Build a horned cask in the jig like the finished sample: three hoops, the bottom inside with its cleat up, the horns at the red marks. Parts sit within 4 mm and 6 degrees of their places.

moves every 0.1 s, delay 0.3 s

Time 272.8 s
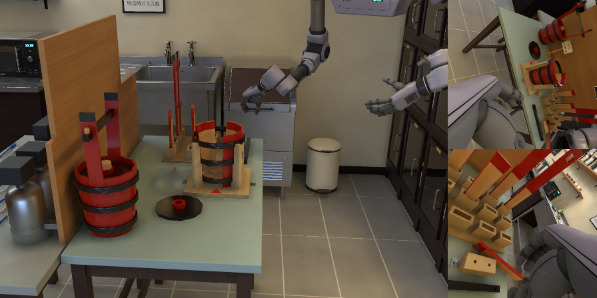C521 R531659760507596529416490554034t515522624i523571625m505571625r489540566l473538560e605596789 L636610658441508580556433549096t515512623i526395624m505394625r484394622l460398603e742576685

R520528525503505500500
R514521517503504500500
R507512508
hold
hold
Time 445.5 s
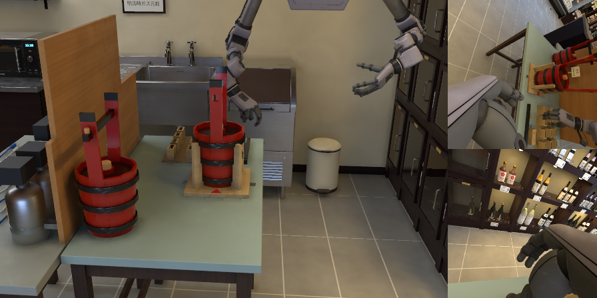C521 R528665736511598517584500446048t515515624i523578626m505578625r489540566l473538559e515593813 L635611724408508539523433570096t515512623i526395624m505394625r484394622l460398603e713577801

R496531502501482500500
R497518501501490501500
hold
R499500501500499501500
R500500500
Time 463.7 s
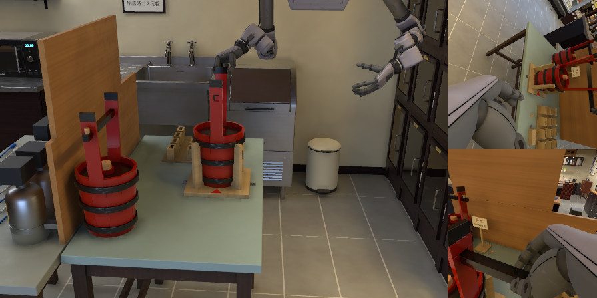C521 R499609717491585448400492503010t515534624i522560625m505559625r489540561l473536554e550598815 L635611724408508539523433570096t515512623i526395624m505394625r484394622l460398603e713576801

R499499493501501500500
R499500497
R500500498500500500500
R500500499
hold
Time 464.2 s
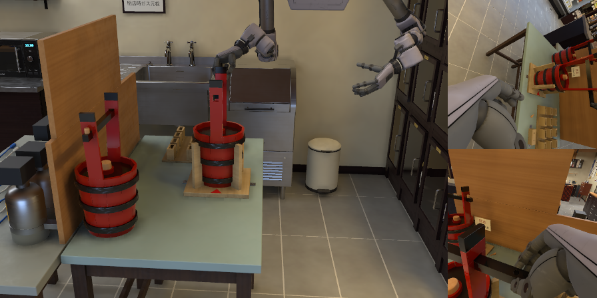C521 R499609711491586450400491504010t515534624i522560625m505559625r489540561l473536554e550600807 L635611724408508539523433570096t515512623i526395624m505394625r484394622l460398603e713576801

hold
hold
R499500497
R499501495500500499500
R499500494
R500500494
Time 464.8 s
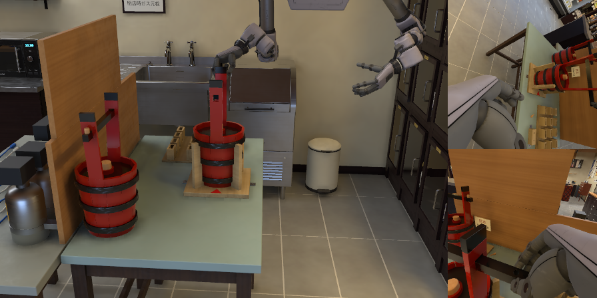C521 R499609710491586450400491504010t515534624i522560625m505559625r489540561l473536554e550600806 L635611724408508539523433570096t515512623i526395624m505394625r484394622l460398603e713576801

R500500494
R500501495
R499501495
hold
R500501495499499500500
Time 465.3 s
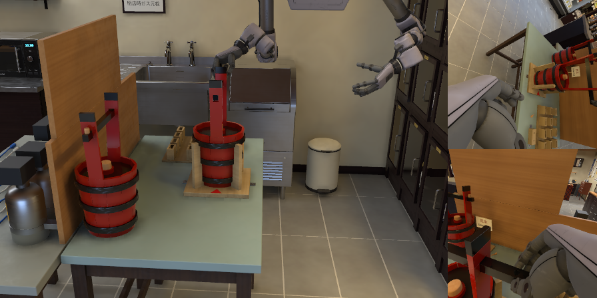C521 R499609708491586450400492504010t515534624i522560625m505559625r489540561l473536554e549600803 L635611725408508539523433570096t515512623i526395624m505394625r484394622l460398603e713576801

hold
hold
R501501501
R501501506
R501501506
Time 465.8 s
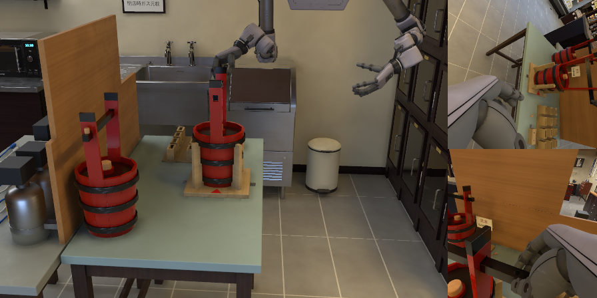C521 R499609707491586450400492503010t515534624i522560625m505559625r489540561l473536554e549600803 L635611725408508539523433570096t515512623i526395624m505394625r484394622l460398603e713576801

hold
hold
hold
R500500499
R501500498
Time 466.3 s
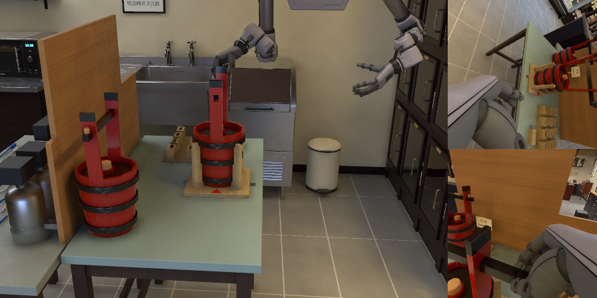C521 R499609709492586450400492503010t516534624i522560625m505559625r489540561l473536554e549600806 L635611724408508539523433570096t515512623i526395624m505394625r484394622l460398603e713576801

R501500496
R500500495
R499500494
R499501495
hold
R500500499
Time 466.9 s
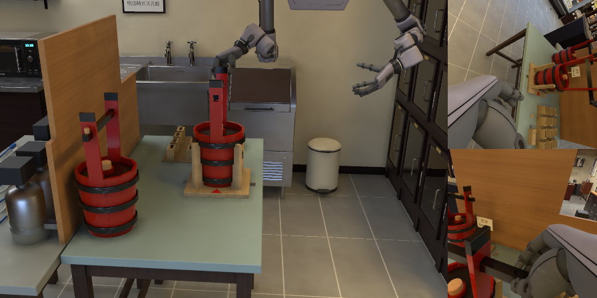C521 R499609708492586450400492503010t516534624i522560625m505559625r489540561l473536554e550600804 L635611724408508539523433570096t515512623i526395624m505394625r484394622l460398603e713576801

hold
hold
R500499496501500500500
R499497492502500500500
R499498489
R499500487
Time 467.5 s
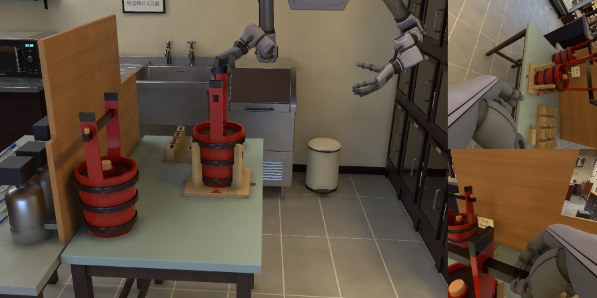C521 R499609706492586450400492503010t516534624i522560625m505559625r489540561l473536554e549600803 L635611724408508539523433570096t515512623i526395624m505394625r484394622l460398603e713576801

R499500486
R498500487
R499500492
R500500497
R500501500
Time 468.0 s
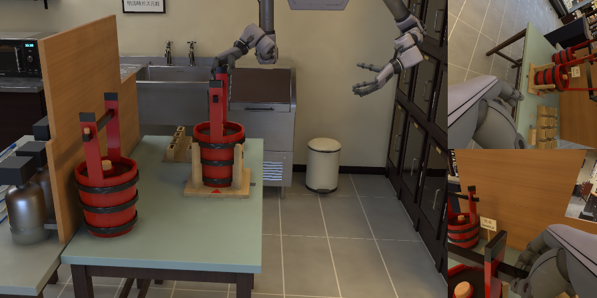C521 R499608700492587451400492503010t516534624i522560625m505559625r489540561l473536554e549601795 L635611724408508539523433570096t515512623i526395624m505394625r484394622l460398603e713576801

hold
hold
hold
R500500498
R500500496
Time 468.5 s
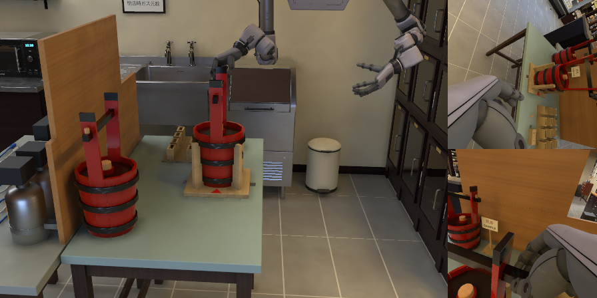C521 R498608698492587451400492503010t516534624i522560625m505559625r489540561l473536554e548601793 L635611724408508539523433570096t515512623i526395624m505394625r484394622l460398603e713576801

hold
R500500501
R500501503
R500501503
R500500502
hold
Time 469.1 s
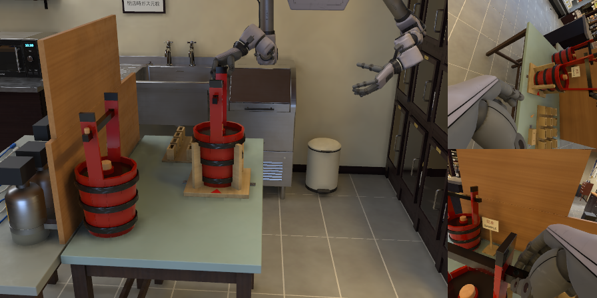C521 R498608697492587451400492503010t516534624i522560625m505559625r489540561l473536554e548601793 L635611724408508539523433570096t515512623i526395624m505394625r484394622l460398603e713576801

hold
Rt504528488i499485494m500485493
R500499500t501510497i500495498m500495498
Rt500499500i500501500m500501500
R500498500
Ri500501500
R501497501t500500499m500501500
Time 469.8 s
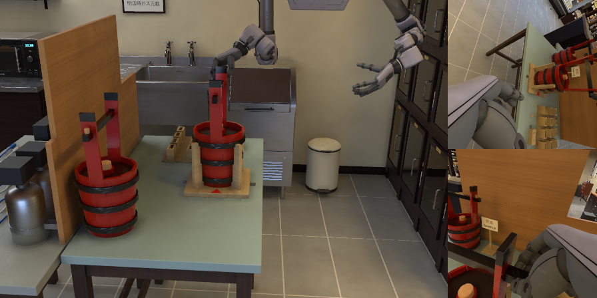C521 R498608698492587451400492503011t516534624i522560625m505559625r489540561l473536554e548601793 L635611724408508539523433570096t515512623i526395624m505394625r484394622l460398603e713576801

R502490506t500498500i500503500m500503500
R502481511t500494500i501507500m500507500r500500502l500500502
R501473509t500490501i501510500m500509500r500500503l500501503
R500469504m500509500r500500504l500501504
R500469501r500500503l500501503
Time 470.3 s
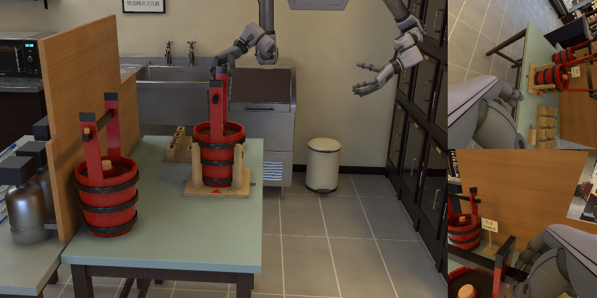C521 R499606699492587451400492503016t516531624i522563625m505562626r489540561l473536554e549601793 L635611724408508539523433570096t515512623i526395624m505394625r484394622l460398603e713576801

R500475500i500501500r500500502
R500486500l500500501
R500495500r500500501l500500501
hold
hold
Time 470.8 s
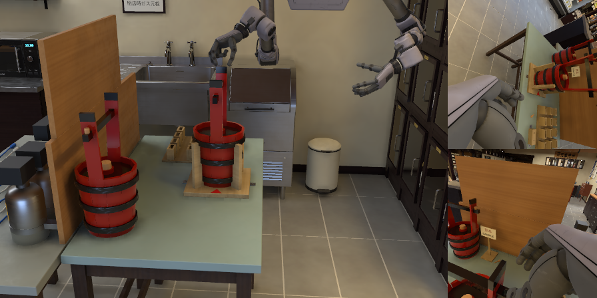C521 R499591702492587451400492503036t515521625i523573625m505572626r489540565l473537558e549601787 L635611724408508539523433570096t515512623i526395624m505394625r484394622l460398603e713576801

hold
Rt499497500i500505501m500496498
Rt499487501i501515502m500483487
Rt499475501i502525501m500473469
Rt500472498i502525498m500476460
Rt501479497i502517497m500487466
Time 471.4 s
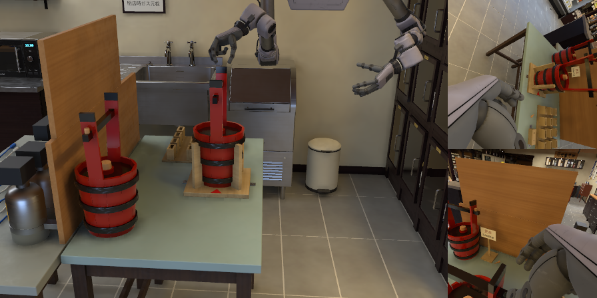C521 R499590702492587451400492503038t515520625i523575626m505570624r489540566l473537559e549601785 L635611724408508539523433570096t515512623i526395624m505394625r484394622l460398603e713576801

hold
Rm500499493
Ri500501500m500501495
Rt500499500
hold
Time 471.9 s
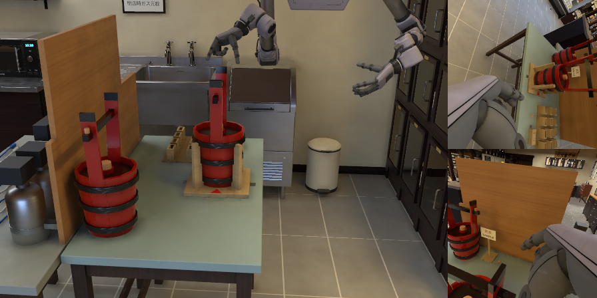C521 R499590702492587451400492503069t515489623i526604625m505542578r489540566l473537559e549601785 L635611724408508539523433570096t515512623i526395624m505394625r484394622l460398603e713576801

Rt500505501i500499500
R500506506501503500500t500510502i500497501
R501515514502508499500t500511501i500494500
R501522518503510499500t499511500i499493500
R500527517504511499500t500511500i499491500
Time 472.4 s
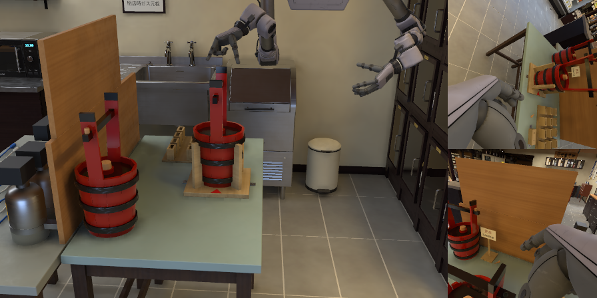C521 R499590702491587451400492504068t515490624i526602625m505544574r489540566l473537559e549601785 L635611724408508539523433570096t515512623i526395624m505394625r484394622l460398603e713576801

R500530516504511499500t500511500i499490500
R501531515504511498500t500511500i499489500
R501531515504511498500t500511500i499490500
R500531514504511498500t500511500i499490500
R501531514504511498500t500509500i499490500
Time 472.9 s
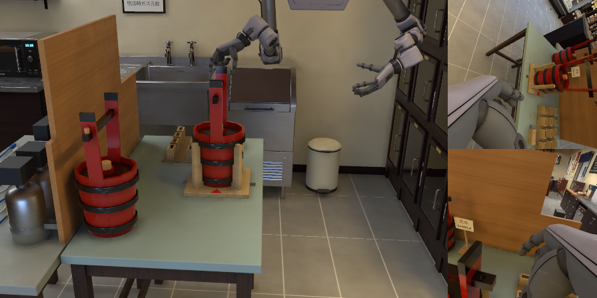C521 R499604712484590459403493523044t515508625i524589626m505544574r489540566l473537559e553601793 L635611724408508539523433570096t515512623i526395624m505394625r484394622l460398603e713576801

R501531513504511498500t500498500i500496500
R501532513504511498500t501509498i499488498m500500498r500500499l500500499
R501532512503511497500t500498500i500497500m500499500r500500501l500500501
R502532512503512497500t500503500i500497500m500500501l500500501
R502531512503511497500t500509499i499490498m500500499r500500499l500500499
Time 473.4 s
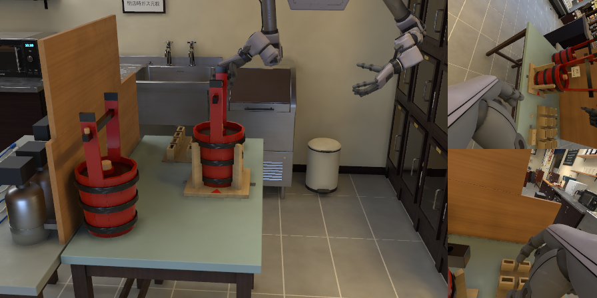C521 R499621720480593470409494542027t515518625i523576626m505544574r489540566l473537559e554600799 L635611724408509539523433570096t515512623i526395624m505394625r484394622l460398603e713576801

R503531511503511497500t499500500i500501500m500500499r500500499l500500499
R503532510503511497500t500499500i500502500m500500501r500500499
R503532510503511497500m500500501r500500501l500500501
R503532510503511496500
R504533509503511496500
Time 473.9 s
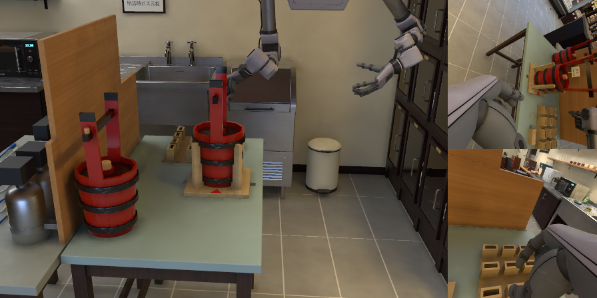C521 R500639727479596479421496561015t515525624i522568625m505543573r489540565l473537559e553600799 L635611724408508539523433570096t515512623i526395624m505394625r484394622l460398603e713576801

R504532509503511496500
R505533509502511496500
R506533508502511496500
R507533507502511496500
R507532505502511496500
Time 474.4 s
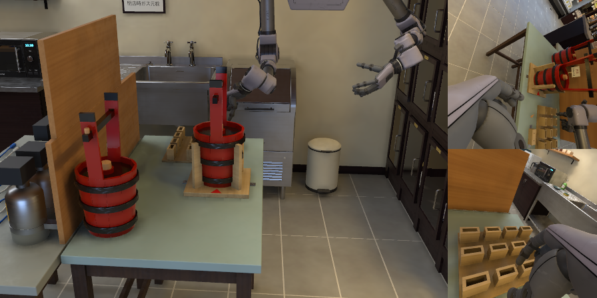C521 R502658732483598489435497576021t515522624i523572625m505543574r489540566l473537560e550601796 L635611724408508539523433570096t515512623i526395624m505394625r484394622l460398603e713576801

R508532504502511496500
R510532503501511496500
R512531501501510496500
R513530500501510495500
R514528497500510495500
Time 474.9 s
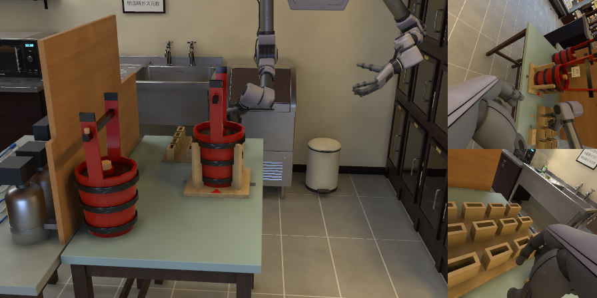C521 R506676736488599495452498588021t515522624i523572625m505543574r489540566l473537560e548601788 L635611724408508539523433570096t515512623i526395624m505394625r484394622l460398603e713576801

R513524495500509496500
R510515496500506498500
R504506498500503499500
R501501501
hold
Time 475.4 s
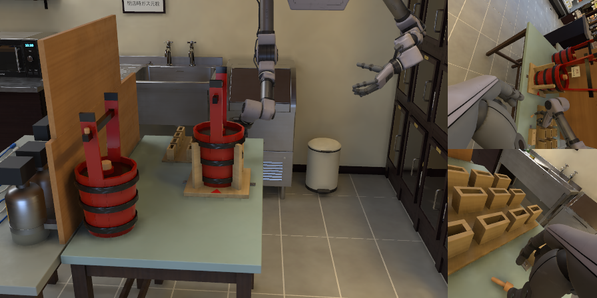C521 R514691735494600498469500595021t515522624i523572625m505543574r489540566l473537560e547599776 L635611724408508539523433570096t515512623i526395624m505394625r484394622l460398603e713576801

R500500500
R500506500
R501513500500499500500
R501516500
R501516500
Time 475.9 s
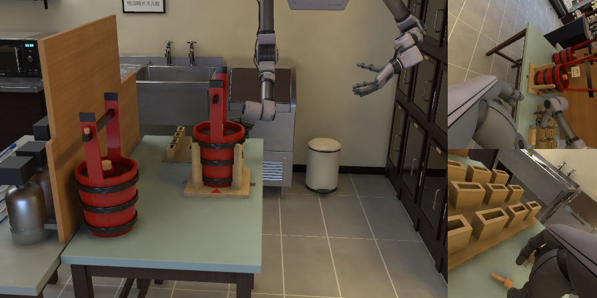C521 R514693735495600498471500596021t515522624i523572625m505543574r489540566l473537560e547599774 L635611724408508539523433570096t515512623i526395624m505394625r484394622l460398603e713576801

R500510500
R499504500
hold
hold
hold
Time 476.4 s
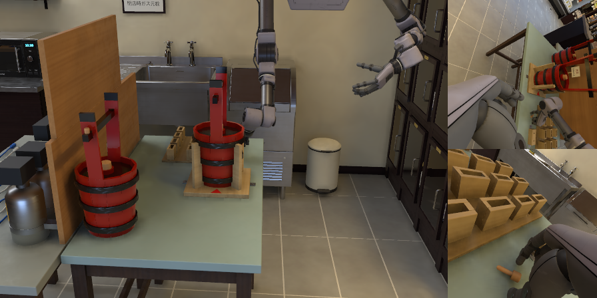C521 R514700735495600498470500595021t515522624i523572625m505543574r489540566l473537560e546597766 L635611724408508539523433570096t515512623i526395624m505394625r484394622l460398603e713576801

Rt500504500i500497500
Rt500505500i500496500
Ri500496500
Rt500504500i500496500
Rt500503500i500496500
Rt500503500i500496500
Rt500503500i500496500
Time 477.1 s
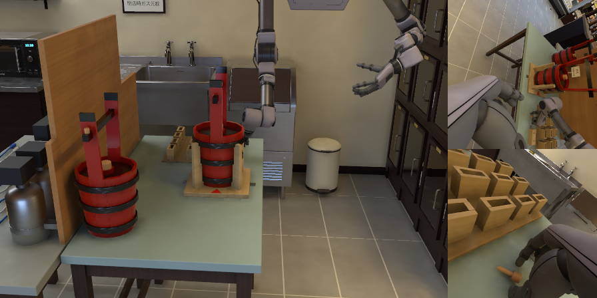C521 R514700735495600498470500595015t515526624i522568625m505543574r489540566l473537560e546597766 L635611724408508539523433570096t515512623i526395624m505394625r484394622l460398603e713576801

Rt500504500i500496500
Ri500496500
Rt500503500i500496500
Rt500504500i500496500
Ri500495500
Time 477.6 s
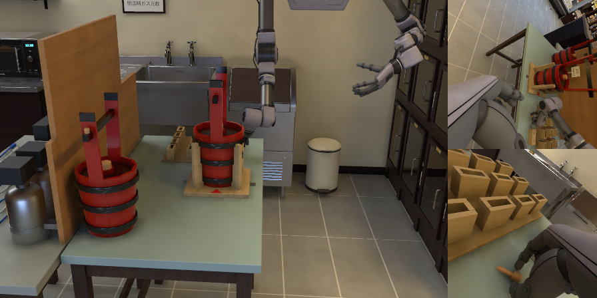C521 R514700735495600498470500595007t515530624i522562625m505543574r489540566l473537560e546597766 L635611724408508539523433570096t515512623i526395624m505394625r484394622l460398603e713576801

Rt500504500i500495500
Rt500503499i500496498l500500499
Rt501507498i500493497m500500498r500500498l500500498
Rt501511496i499489495m500500497r500500497l500500497
Ri499490496m500500497
